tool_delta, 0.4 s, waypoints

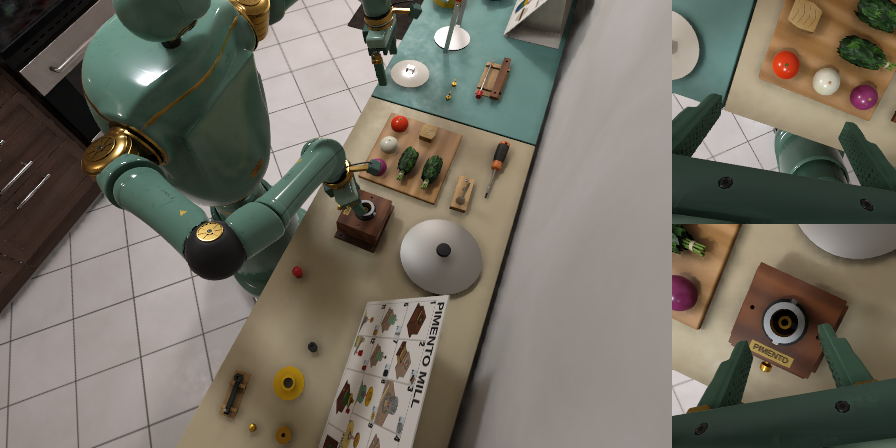R 14 798 454, 34 94 7, 21 -1 -98, 62. L 103 705 811, 22 97 -6, -29 0 -96, 110. Base. Camera 940, -5 90 43, 100 5 0

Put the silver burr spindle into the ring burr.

R500500494500500500500 L500500500 B500500500
